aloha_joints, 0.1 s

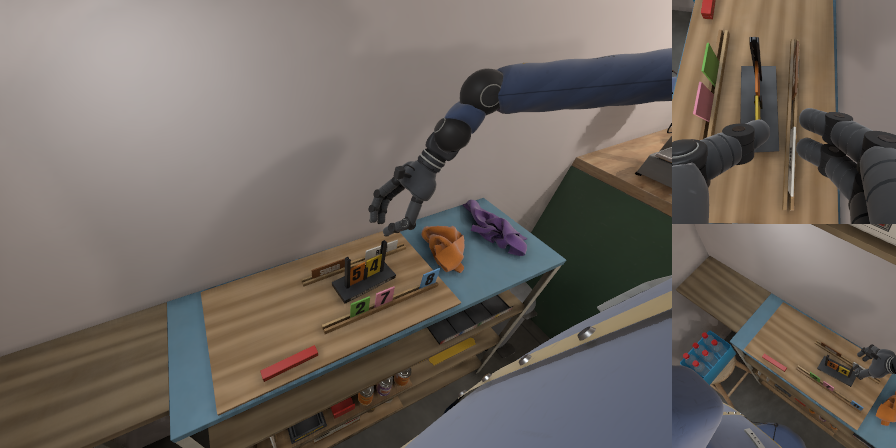R joints 78 59 -91 124 -54 0 150, 611 -146 179, 5 53 -85, 100 1 7, 26, tips 0 -25 176, 15 23 178, -15 23 178. Torso joints 850. Camera 133 195 701, 68 -29 -68, -40 -91 -1
[1.356, 1.036, -1.586, 2.172, -0.947, 0.001, 2.615, 0.17, 0.000, -0.025, 0.176, 0.015, 0.023, 0.178, -0.015, 0.023, 0.178, 0.850]

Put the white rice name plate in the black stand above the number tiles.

[1.309, 1.044, -1.604, 2.108, -0.915, -0.028, 2.553, 0.17, 0.000, -0.025, 0.176, 0.015, 0.024, 0.178, -0.015, 0.024, 0.178, 0.850]
